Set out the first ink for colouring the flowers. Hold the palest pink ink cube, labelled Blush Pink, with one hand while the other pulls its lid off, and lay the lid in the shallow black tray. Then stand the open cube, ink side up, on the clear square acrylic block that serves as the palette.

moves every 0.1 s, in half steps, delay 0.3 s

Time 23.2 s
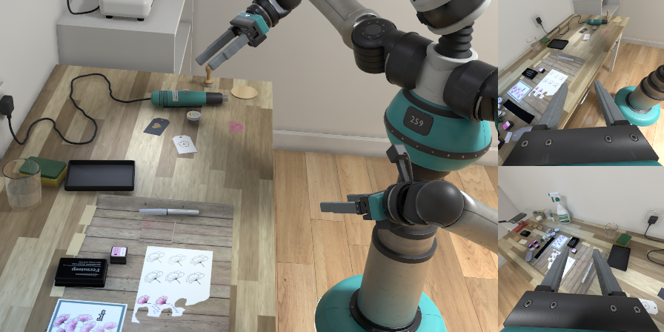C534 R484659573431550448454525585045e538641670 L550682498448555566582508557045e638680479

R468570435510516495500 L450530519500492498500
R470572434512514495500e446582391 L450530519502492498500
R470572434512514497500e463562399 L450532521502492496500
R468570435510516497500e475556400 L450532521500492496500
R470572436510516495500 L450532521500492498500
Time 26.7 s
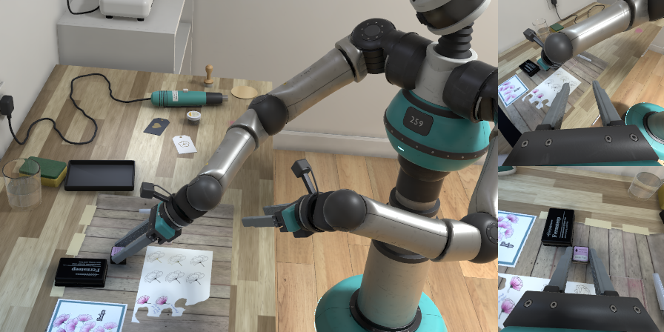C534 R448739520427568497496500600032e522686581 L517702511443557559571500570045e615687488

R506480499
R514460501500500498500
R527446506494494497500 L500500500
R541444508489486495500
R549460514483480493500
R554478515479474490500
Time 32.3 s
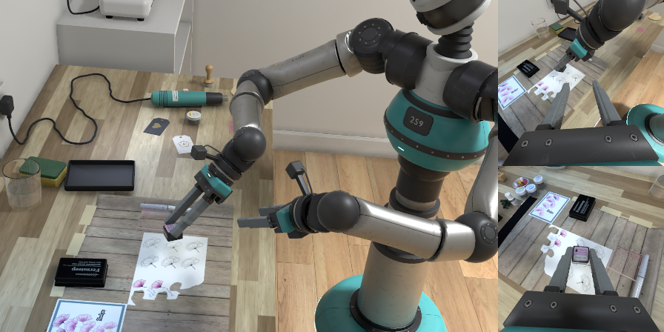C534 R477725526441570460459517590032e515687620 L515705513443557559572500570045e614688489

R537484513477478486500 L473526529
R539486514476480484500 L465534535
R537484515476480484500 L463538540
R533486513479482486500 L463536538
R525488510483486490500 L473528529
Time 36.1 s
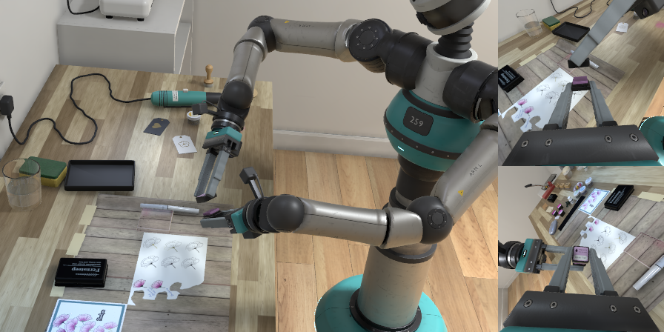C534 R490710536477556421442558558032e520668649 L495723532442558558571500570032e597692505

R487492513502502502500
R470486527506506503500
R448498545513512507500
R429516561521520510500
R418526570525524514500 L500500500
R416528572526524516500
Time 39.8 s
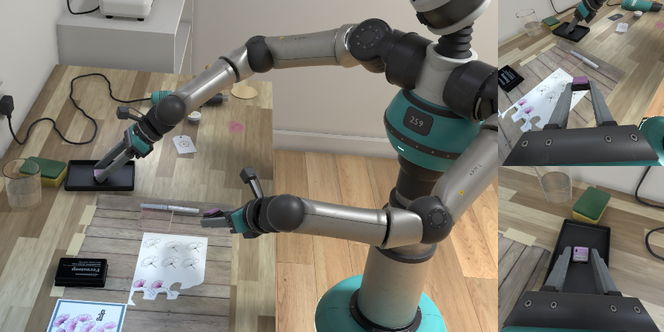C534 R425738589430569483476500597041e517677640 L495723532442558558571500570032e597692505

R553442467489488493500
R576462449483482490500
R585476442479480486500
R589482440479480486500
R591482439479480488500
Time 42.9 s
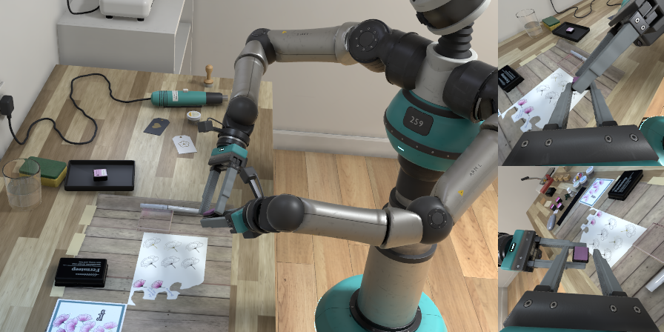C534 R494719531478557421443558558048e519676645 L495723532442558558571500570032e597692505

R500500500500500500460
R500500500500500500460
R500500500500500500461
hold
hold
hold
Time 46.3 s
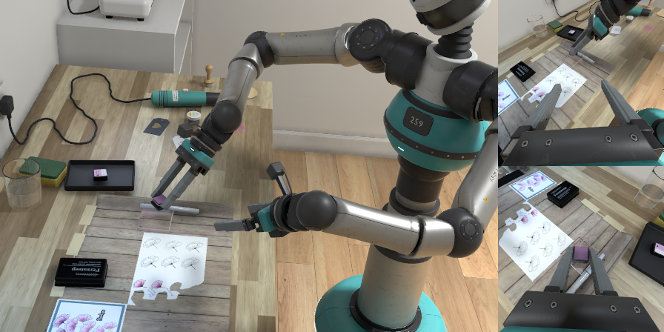C534 R465730552443570457440500580032e518676642 L507711521442558558571501571080e607690494

R498524498
R500522500
R500512500
R500504500
hold
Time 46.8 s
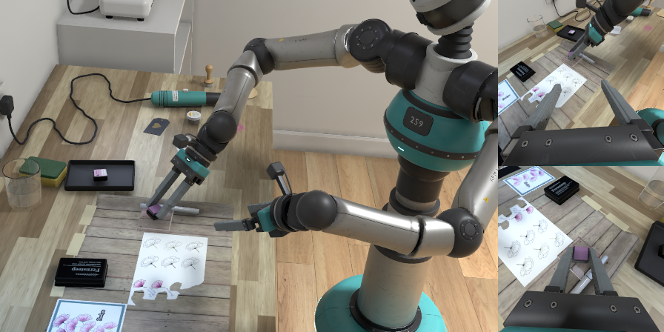C534 R463737551443570457439500579032e518680639 L507711521442558558571501571080e607690494

hold
R500500500500500500510
R500500500500500500507
hold
hold
R504492502500500500521
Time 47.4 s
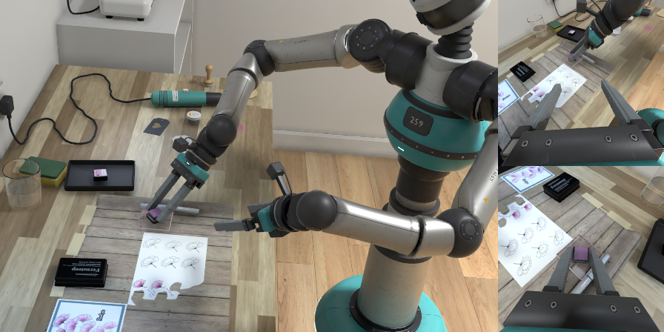C534 R463738551443570457439499579039e518680639 L507711521442558558571501571080e607690494

R509478507
R520458516
R530444523
R539438531500500500523
R543438532
R539450529
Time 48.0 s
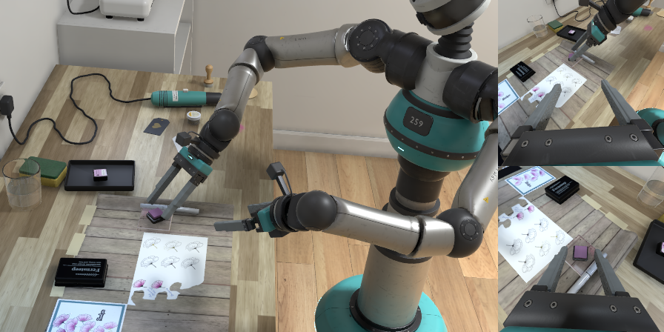C534 R466731553443570457439499579060e518675644 L507711521442558558571501571080e607690494

R528466522
R515480513
R507492505
hold
hold
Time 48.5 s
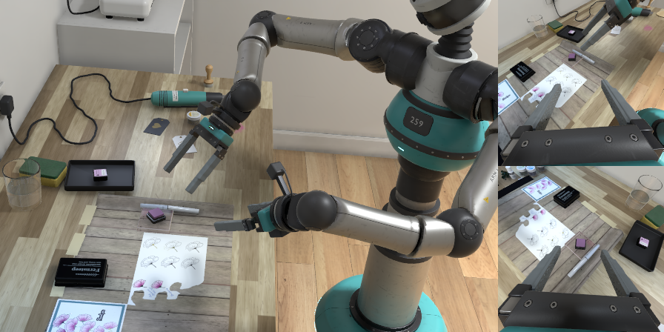C534 R475718560443570457439499579080e521664652 L507711521442558558571501570080e607690494

hold
hold
hold
hold
hold
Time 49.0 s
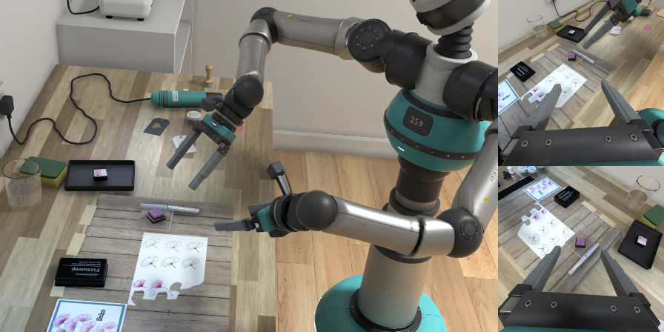C534 R476718561443570457439500579080e521664653 L507711521442558558571501571080e607690494

hold
hold
hold
hold
hold
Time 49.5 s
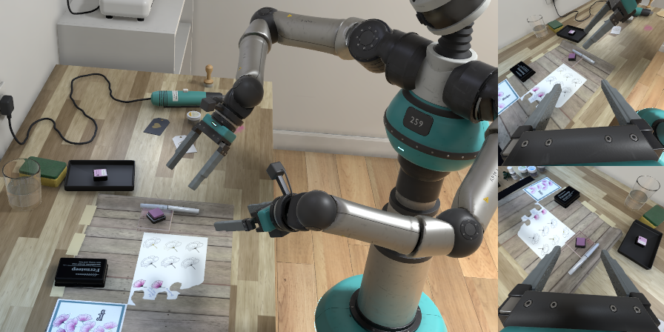C534 R476718561443570457439500579080e521664653 L507711521442558558571501571080e607690494

done
